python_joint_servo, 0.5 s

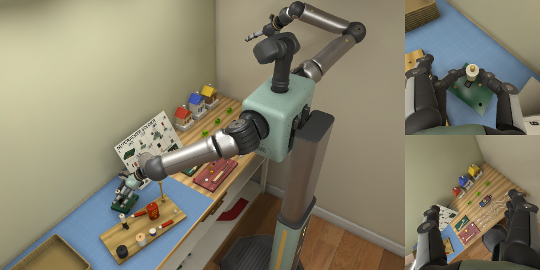R joints 48 124 -11 129 -71 20 -101, 402 -482 629, 63 -11 -77, -58 -73 -36, 126, tips 0 -75 145, 23 74 147, 0 74 147, -23 74 147. L joints 64 43 -102 73 -36 -58 -117, 662 440 101, 53 56 -64, 72 -70 -2, 17, tips 0 17 144, 23 -78 145, 0 -17 146, -23 -78 145. Torso joints 935. Base. Camera -372 1019 1366, 48 -60 -64, -80 -60 -4
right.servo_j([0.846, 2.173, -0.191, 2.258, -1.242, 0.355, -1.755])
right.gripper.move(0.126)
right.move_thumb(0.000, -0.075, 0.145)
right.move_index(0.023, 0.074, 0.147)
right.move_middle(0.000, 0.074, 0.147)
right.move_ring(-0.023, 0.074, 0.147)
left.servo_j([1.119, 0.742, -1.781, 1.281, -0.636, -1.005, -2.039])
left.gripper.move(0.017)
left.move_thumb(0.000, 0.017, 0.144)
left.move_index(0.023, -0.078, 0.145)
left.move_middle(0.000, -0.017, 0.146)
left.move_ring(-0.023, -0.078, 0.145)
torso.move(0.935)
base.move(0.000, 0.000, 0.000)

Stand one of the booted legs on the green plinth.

left.servo_j([1.119, 0.742, -1.782, 1.279, -0.636, -1.004, -2.040])
left.gripper.move(0.020)
left.move_thumb(0.000, 0.020, 0.143)
left.move_index(0.023, -0.079, 0.145)
left.move_middle(0.000, -0.020, 0.146)
left.move_ring(-0.023, -0.079, 0.145)
